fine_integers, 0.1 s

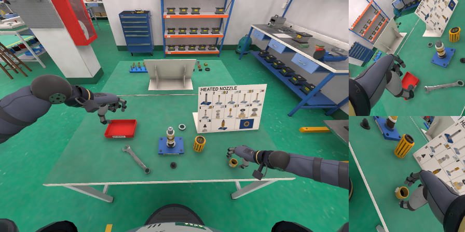R 386 -323 41, 0 1 -100, 82 58 0, 51, tips 15 14 124, 24 80 125, 6 80 125, -10 40 66, -22 39 60. L 466 238 309, 0 0 -100, -87 49 0, 38, tips 15 -10 114, 15 -83 115, 7 -44 74, -10 -40 66, -21 -39 60. Base. Head 0 48. Camera 129 0 685, 67 0 -74, 0 -100 0
38645,-32302,4064,-14424,-27858,-57,5111,1493,1387,12422,2373,7969,12526,635,8028,12491,-983,4004,6610,-2171,3928,5991,46645,23837,30855,-15806,27108,-9,3813,1491,-1040,11422,1487,-8333,11499,654,-4371,7419,-964,-4011,6596,-2096,-3903,5973,0,0,0,8,8373

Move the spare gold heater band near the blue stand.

38673,-32296,2887,-14403,-27881,-90,5181,1506,1301,12422,2371,7988,12527,632,7995,12510,-1028,4009,6605,-2151,3930,5948,46624,23856,30857,-15807,27108,-13,3840,1494,-1032,11423,1484,-8323,11499,655,-4372,7428,-968,-4021,6518,-2073,-3904,5988,0,3,0,6,8369
